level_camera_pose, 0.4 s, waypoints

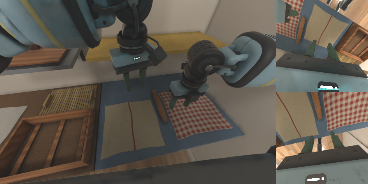R 170 332 235, 1 100 0, 99 -1 17, 56. L -9 220 238, 3 100 0, -92 2 -39, 38. Base. Head -6 47. Camera 550, 0 73 68, 100 0 0
R543583309501600500599499517056 L498555309503600500408502461038 B500500500 E500500

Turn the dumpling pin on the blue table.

R540594322501600501599499517056 L478570303506600498434503425038
